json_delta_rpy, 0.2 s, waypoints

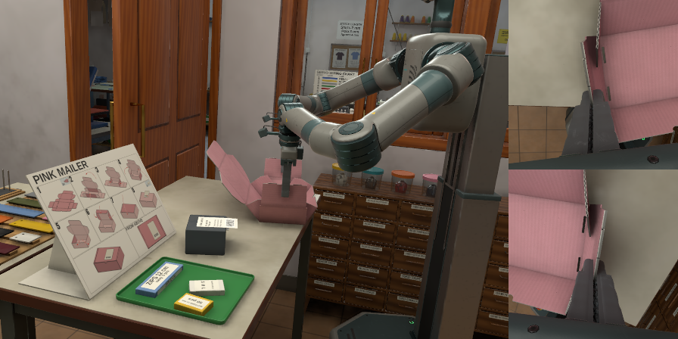R 512 -169 122, -1 15 -99, 0 -99 -15, 2. L 513 140 123, 0 -14 -99, 0 -99 14, 2. Base. Camera 566 1508 535, 4 -97 -24, -100 -5 6

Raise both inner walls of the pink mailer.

{"right": {"position": {"x": 0.5, "y": -30.9, "z": -14.1}, "rotation": {"roll": 10.8, "pitch": -0.2, "yaw": -0.3}, "grip": 0.00}, "left": {"position": {"x": 0.6, "y": 30.7, "z": -13.9}, "rotation": {"roll": -11.1, "pitch": -0.2, "yaw": 0.0}, "grip": 0.00}}
